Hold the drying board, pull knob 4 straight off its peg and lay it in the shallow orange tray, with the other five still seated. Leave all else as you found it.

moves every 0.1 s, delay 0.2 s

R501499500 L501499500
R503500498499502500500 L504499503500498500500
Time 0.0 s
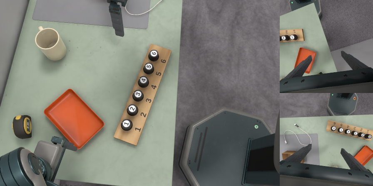C572 R488659363500600500471500404128e559603409 L447670249500600500472500404128e493614178

R505502495498506499500 L508499509501495499500
R510504488495513498500 L516499520502490497500
R514507482493521496500 L526499533503483495500
R518510476490528495500 L535499546503476493500
R521512473489532494495 L542499555504471492488
R522512472488534494500 L546499560504469491500
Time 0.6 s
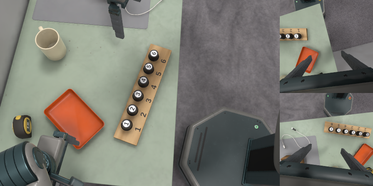C572 R490661360501600496461497408128e560604410 L450670254502600502480502402128e493614180

R522512471488534494491e510510511 L548499562505468491488e492499530
R521513470487534494500e512511512 L549499563505467491500e492498530
R520514471487534494495e513511513 L548499563505467490487e493498530
R519516472487534494500 L548499563505467490500
R518517473487534494495 L547499564505467490488
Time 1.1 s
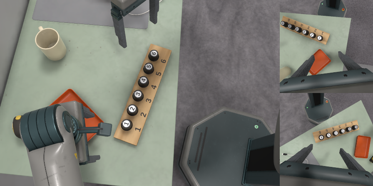C572 R498666350504598480425489434118e564607414 L467670276511599510521507402104e490614190

R517519474487534494500 L547500564505467490500
R516521475487534494495 L547501564506466490487
R514523477487534494500 L546506563506466491500
R512524479488535493494e517516513 L545512562506466491488e496504533
R510526482488534493500e517516513 L540522556505468491500e497508530
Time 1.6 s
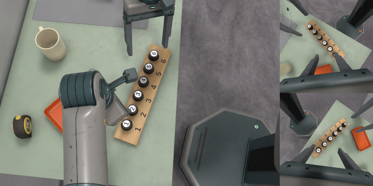C572 R504673340498593463404488476103e570613420 L485670301516596521562507421066e487614203

R507528485488534494500e517516512 L534532547505470491500
R505526489489529495500 L524535533505474492500
R503521493491523496500 L514532519504480494500
R501513496494515497500 L507522509503487496500
L503513503
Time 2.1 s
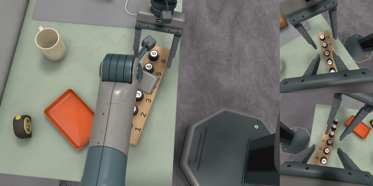C572 R507683333486587453403496522097e577619425 L500679322515593534589502454054e486616214

hold
hold
hold
hold
hold
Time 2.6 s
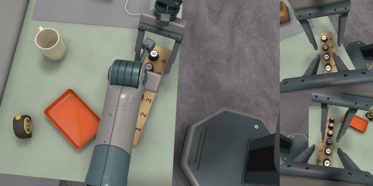C572 R508687333482585450406500535097e579621426 L501685324515591538593500464054e486620214

hold
R501498498 L501498498
L501498497
R502498497
hold
R501499498
L501499499
hold
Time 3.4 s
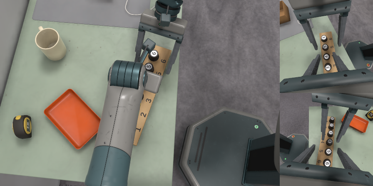C572 R508687332482585450406500535097e579621426 L501685324515591538593500464054e486620214

hold
R501502499500501501500 L501502499
R500507499 L501506499
R500517500 L500515499
R499527500 L500524500
R500532500 L500528500501500500500
R500531499 L500527499
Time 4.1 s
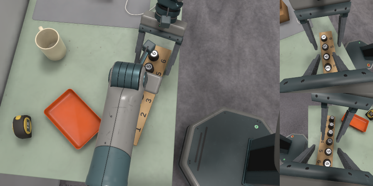C572 R508690332481585450407500536097e579622426 L501687324515591538593500464054e486621214

R501525499e497511499 L500521499
R501518499 L501516498e499510501
R501511499e497504498 L501510499
hold
R501503499
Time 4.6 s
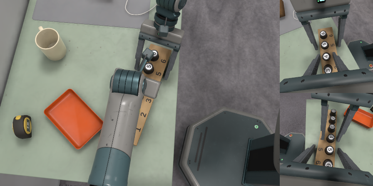C572 R507700332481585450407500536097e578627426 L501697324515591538593500464054e485627214

R500500499500500500492
hold
R501499499500500500460 L501499499500500501491
R501499499500500500460
R501499499500500500490
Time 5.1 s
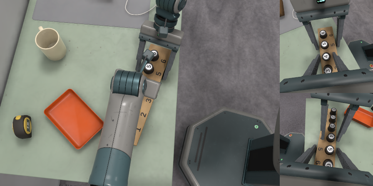C572 R507701332481585450407500536079e578628426 L501698324515591538593500464054e485628214

R501499499500500500490 L501499499500500500500
R501499499500500500490 L501499499500500500460
L501499499500500500460
L501499499500500500490
L501499499500500500490
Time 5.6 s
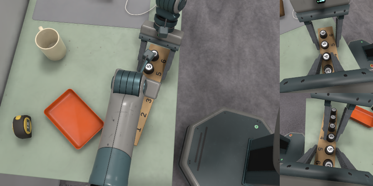C572 R507701332481585450407500536080e578628426 L501698324514591538593501464037e485628214

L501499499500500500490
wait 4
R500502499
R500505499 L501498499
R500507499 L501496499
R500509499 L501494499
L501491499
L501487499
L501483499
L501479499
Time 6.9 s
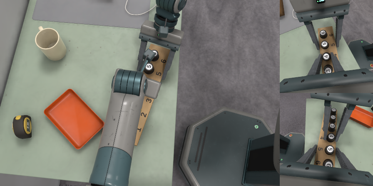C572 R507701332481584450407500536080e578629426 L501698324514592538593501464037e485628214

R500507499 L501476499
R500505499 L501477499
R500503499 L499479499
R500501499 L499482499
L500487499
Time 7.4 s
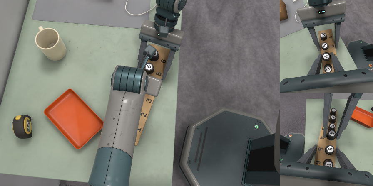C572 R507701332481584449407500536080e578629426 L501691324514591538593501464037e485625214

hold
L501496499
hold
hold
hold
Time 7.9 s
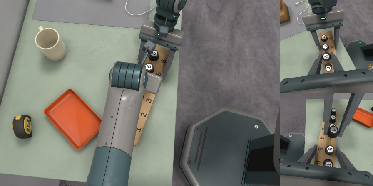C572 R507701332481584449407500535080e578629426 L501686324514591538593500464037e486622213

L495499496
L488499492
L474499485
L461500478
L449500471
L442500467
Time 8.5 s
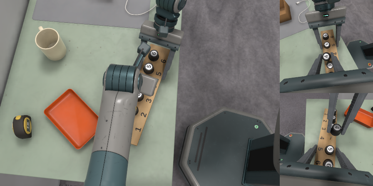C572 R507701332481584449406500535080e578629426 L495686321514591538593500464037e486623210

L437499465
L436499465e502505482
L436499464
L435500464
L436501464
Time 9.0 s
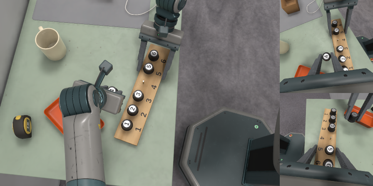C572 R507701332481584449406500535080e578629426 L474686310515591538593500464037e486626202

L437505465
L444518469
L453530474
L469537482
L482535489
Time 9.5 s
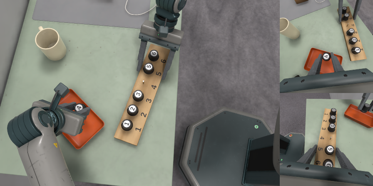C572 R507701332481584450406500535080e578629426 L449689297515591538593500464037e486628200

L492528495
L497520497
L500512499
hold
hold
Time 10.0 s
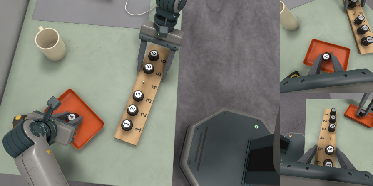C572 R507701332481584450406500535080e578629426 L443701294514591538593500464037e486636201

L501500499
hold
hold
R501501499501501500518 L501499499500500500517
hold
hold
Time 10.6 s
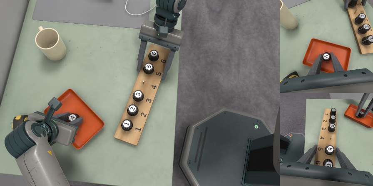C572 R507701332481584450407500535084e578629426 L443702294514591538593500464039e486636201

R501499499
R501495499 L501495500
R501489499 L501489500
R501475500 L501475499
R502459500e503479500 L502459499
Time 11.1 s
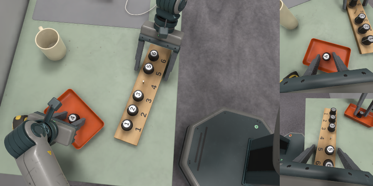C572 R507702332480585450407500536098e578629426 L443701294514591538593500464054e486636201

R506446502 L505446495
R513440504 L511439490
R517445506500500500530 L514444486500500500540e504469486
R517457506 L513456486500500500540e504475487
R513471504 L510471490500500499540e503485492
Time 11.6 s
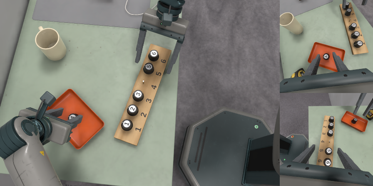C572 R509685333480585450407499536098e581621427 L444685292514591538593501464056e487629199

L506485494500500499534
hold
hold
hold
hold
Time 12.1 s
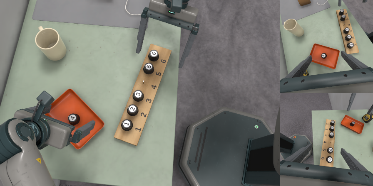C572 R513676335480585450407500536128e586617429 L447676289514591538594500465128e488622195

hold
hold
R501499499
hold
hold
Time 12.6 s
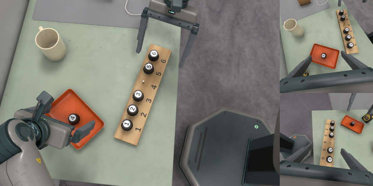C572 R513676335480585450407500536128e586617429 L447675289514591538594500465128e488622195

hold
hold
hold
hold
hold
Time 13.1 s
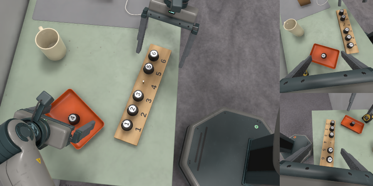C572 R513676335480585450407500536128e586617429 L447675289514591538594500465128e488622195

done
